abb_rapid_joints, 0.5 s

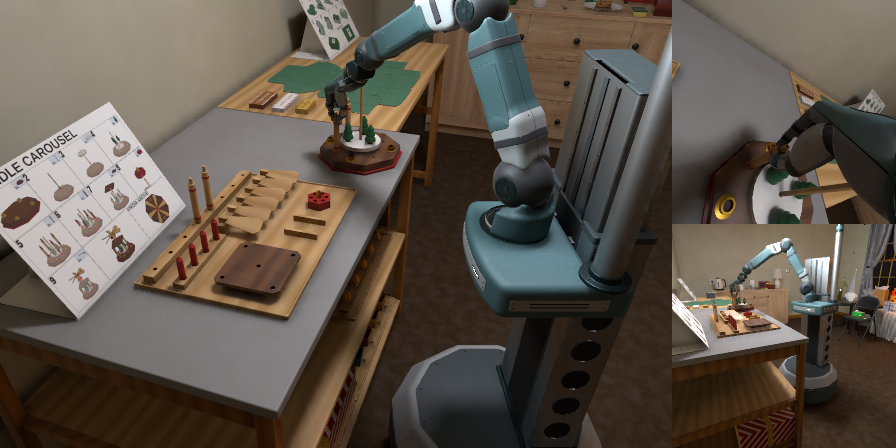R joints 53 22 101 18 -1, 433 -469 892, 2 -3 -100, 61 -79 3, 4, tips 15 33 124, 16 58 125, 7 45 62. Torso joints 474. Base. Camera 423 937 1486, 1 -83 -56, -100 -1 -1
MoveAbsJ [52.9,22.0,101.1,18.0,-0.6], vmax, fine, tool0;
g_MoveTo 3.6;
Set_thumb [15.5,33.1,123.7];
Set_index [16.2,58.3,125.2];
Set_middle [6.8,45.1,62.4];
Set_torso [474.3];
Set_base [0.0,0.0,0.0];

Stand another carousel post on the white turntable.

MoveAbsJ [52.9,21.5,100.8,18.9,-0.6], vmax, fine, tool0;
g_MoveTo 13.0;
Set_thumb [15.5,24.7,124.0];
Set_index [15.7,67.6,125.7];
Set_middle [6.8,44.6,63.8];
